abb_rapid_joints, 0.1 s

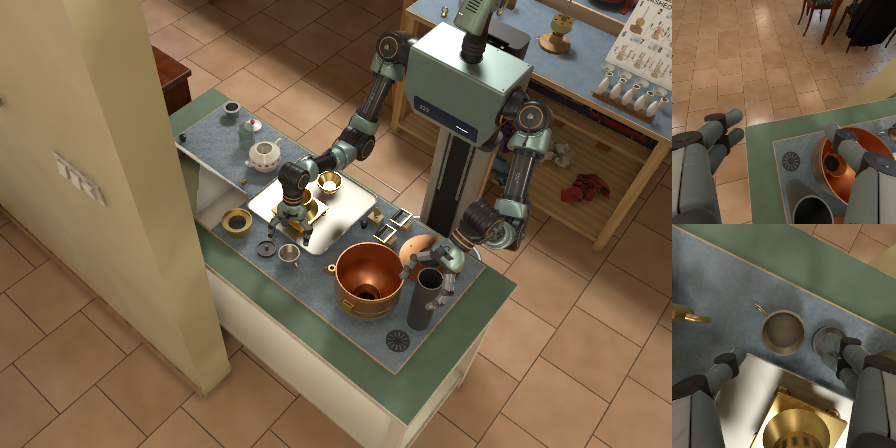R joints 30 -2 82 5 -99 64, 616 -196 109, 23 11 -97, 47 -89 1, 84, tips 0 -51 146, 12 50 147, -12 50 147. L joints 43 18 104 29 -101 86, 663 282 385, 69 -18 -70, -25 -97 0, 89, tips 0 54 146, 12 -52 147, -12 -52 147. Torso joints 739. Base. Camera 1421 590 1664, -48 -37 -80, -64 77 4
T_ROB_R: MoveAbsJ [29.8,-2.2,82.5,4.5,-98.6,64.3], vmax, fine, tool0;
T_ROB_R: g_MoveTo 83.8;
T_ROB_R: Set_thumb [0.0,-50.8,146.0];
T_ROB_R: Set_index [11.5,50.1,146.8];
T_ROB_R: Set_middle [-11.5,50.0,146.7];
T_ROB_L: MoveAbsJ [42.9,18.2,104.0,29.0,-100.7,85.8], vmax, fine, tool0;
T_ROB_L: g_MoveTo 89.2;
T_ROB_L: Set_thumb [0.0,53.9,145.6];
T_ROB_L: Set_index [11.5,-52.5,146.7];
T_ROB_L: Set_middle [-11.5,-52.5,146.7];
Set_torso [739.4];
Set_base [0.0,0.0,0.0];

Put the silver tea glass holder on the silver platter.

T_ROB_R: MoveAbsJ [29.8,-2.5,78.8,4.0,-95.0,65.3], vmax, fine, tool0;
T_ROB_R: g_MoveTo 84.6;
T_ROB_R: Set_thumb [0.0,-51.0,145.9];
T_ROB_R: Set_index [11.5,50.8,146.8];
T_ROB_R: Set_middle [-11.5,50.6,146.7];
T_ROB_L: MoveAbsJ [42.9,18.2,103.9,28.9,-100.7,85.7], vmax, fine, tool0;
T_ROB_L: Set_thumb [0.0,54.0,145.6];
T_ROB_L: Set_index [11.5,-52.2,147.4];
T_ROB_L: Set_middle [-11.5,-52.2,147.4];
Set_base [0.1,0.0,0.0];
